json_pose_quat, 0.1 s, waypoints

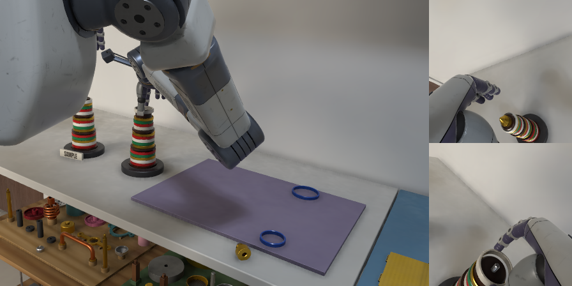R 640 -46 182, 23 16 -96, 97 0 24, 77, tips 16 12 109, 22 76 126, 4 131 118, -15 128 112, -33 115 95. L 640 109 338, 0 0 -100, -100 0 0, 96, tips 15 12 123, 21 -106 124, 4 -106 125, -13 -107 122, -28 -104 102. Base. Camera -427 -375 468, 94 11 -32, 14 -99 7
{"right": {"position": [0.640, -0.046, 0.182], "rotation": [0.026, 0.693, 0.707, 0.141], "gripper": 0.077, "thumb": [0.016, 0.012, 0.109], "index": [0.022, 0.076, 0.126], "middle": [0.004, 0.131, 0.118], "ring": [-0.015, 0.128, 0.112], "little": [-0.033, 0.115, 0.095]}, "left": {"position": [0.640, 0.109, 0.338], "rotation": [0.000, 0.708, -0.707, 0.000], "gripper": 0.096, "thumb": [0.015, 0.012, 0.123], "index": [0.021, -0.106, 0.124], "middle": [0.004, -0.106, 0.125], "ring": [-0.013, -0.107, 0.122], "little": [-0.028, -0.104, 0.102]}, "base": [0.000, 0.000, 0.000]}

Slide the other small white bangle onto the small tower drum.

{"right": {"position": [0.640, -0.045, 0.169], "gripper": 0.075, "thumb": [0.017, 0.013, 0.109], "index": [0.022, 0.072, 0.126], "middle": [0.004, 0.131, 0.119], "little": [-0.033, 0.115, 0.094]}}
